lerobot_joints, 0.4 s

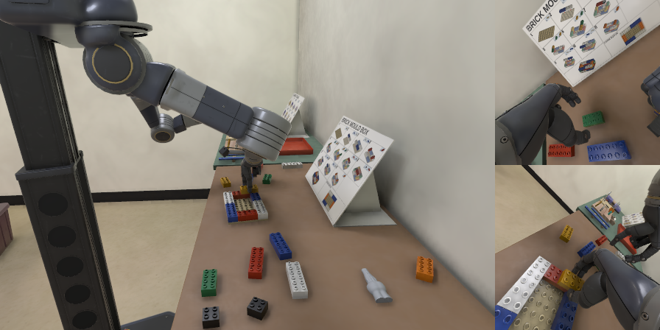R joints 13 61 -101 73 75 -35 -19, 444 104 48, 2 3 -100, 20 98 3, 30, tips 15 21 124, 23 66 126, 6 66 125, -10 43 56, -22 42 51. L joints 52 41 -68 85 38 -63 -1, 563 220 107, 0 0 -100, -95 32 0, 58, tips 15 -10 124, 23 -83 125, 6 -83 125, -10 -40 66, -21 -39 59. Torso joints 639. Base. Camera 97 -820 465, 33 89 -32, 93 -36 -3
{"right_j1.pos": 13.3, "right_j2.pos": 60.5, "right_j3.pos": -100.9, "right_j4.pos": 73.2, "right_j5.pos": 74.7, "right_j6.pos": -34.7, "right_j7.pos": -18.6, "right_grip.pos": 31, "right_thumb_x.pos": 14.9, "right_thumb_y.pos": 21.3, "right_thumb_z.pos": 124.3, "right_index_x.pos": 23.1, "right_index_y.pos": 66.0, "right_index_z.pos": 125.6, "right_middle_x.pos": 5.5, "right_middle_y.pos": 66.0, "right_middle_z.pos": 125.2, "right_ring_x.pos": -10.0, "right_ring_y.pos": 42.7, "right_ring_z.pos": 55.9, "right_little_x.pos": -21.8, "right_little_y.pos": 41.8, "right_little_z.pos": 50.5, "left_j1.pos": 51.8, "left_j2.pos": 40.5, "left_j3.pos": -67.6, "left_j4.pos": 85.0, "left_j5.pos": 38.3, "left_j6.pos": -63.3, "left_j7.pos": -1.5, "left_grip.pos": 61, "left_thumb_x.pos": 14.9, "left_thumb_y.pos": -9.8, "left_thumb_z.pos": 124.1, "left_index_x.pos": 23.3, "left_index_y.pos": -83.0, "left_index_z.pos": 125.4, "left_middle_x.pos": 6.2, "left_middle_y.pos": -83.0, "left_middle_z.pos": 124.8, "left_ring_x.pos": -10.1, "left_ring_y.pos": -40.0, "left_ring_z.pos": 65.8, "left_little_x.pos": -21.3, "left_little_y.pos": -39.5, "left_little_z.pos": 59.1, "t1.pos": 638.6, "forward.pos": 0.0, "left.pos": 0.0, "turn_left.pos": 0.0}

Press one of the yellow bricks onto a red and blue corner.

{"right_j1.pos": 17.2, "right_j2.pos": 62.7, "right_j3.pos": -100.7, "right_j4.pos": 79.1, "right_j5.pos": 71.3, "right_j6.pos": -37.1, "right_j7.pos": -12.3, "right_grip.pos": 58, "right_thumb_x.pos": 14.8, "right_thumb_y.pos": 8.9, "right_thumb_z.pos": 124.3, "right_index_x.pos": 23.6, "right_index_y.pos": 83.8, "right_index_z.pos": 125.6, "right_middle_x.pos": 5.6, "right_middle_y.pos": 82.8, "right_middle_z.pos": 125.1, "right_ring_x.pos": -10.0, "right_ring_y.pos": 41.7, "right_ring_z.pos": 59.9, "right_little_x.pos": -21.8, "right_little_y.pos": 40.8, "right_little_z.pos": 53.5, "left_j1.pos": 51.8, "left_j2.pos": 40.5, "left_j3.pos": -67.6, "left_j4.pos": 85.0, "left_j5.pos": 38.3, "left_j6.pos": -63.3, "left_j7.pos": -1.4, "left_grip.pos": 60, "left_thumb_x.pos": 15.0, "left_thumb_y.pos": -9.9, "left_thumb_z.pos": 124.1, "left_index_x.pos": 23.2, "left_index_y.pos": -82.8, "left_index_z.pos": 125.3, "left_middle_x.pos": 6.2, "left_middle_y.pos": -83.0, "left_middle_z.pos": 124.8, "left_ring_x.pos": -10.1, "left_ring_y.pos": -40.0, "left_ring_z.pos": 65.8, "left_little_x.pos": -21.6, "left_little_y.pos": -39.7, "left_little_z.pos": 58.3, "t1.pos": 638.7, "forward.pos": 0.0, "left.pos": 0.1, "turn_left.pos": 0.0}
